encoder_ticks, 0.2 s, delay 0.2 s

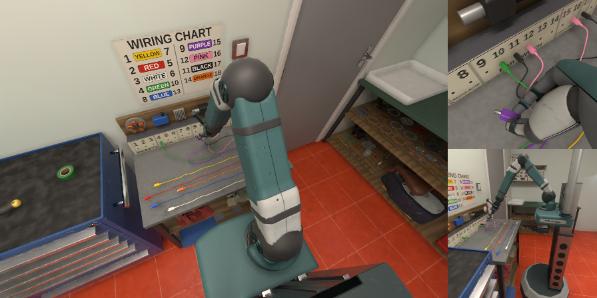R joints -4 34 117 0 75, 604 76 138, 21 60 -77, 54 -73 -42, 0, tips 16 36 124, 17 57 125, 7 45 63. Torso joints 705. Base. Camera 10 150 828, 57 -19 -80, -32 -95 0
2001,2432,3374,2050,2896,0,16,36,124,17,57,125,7,45,63,705,0,0,2048

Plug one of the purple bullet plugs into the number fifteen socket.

2133,2504,3290,2080,2942,0,18,53,118,19,41,118,7,45,63,705,0,0,2048
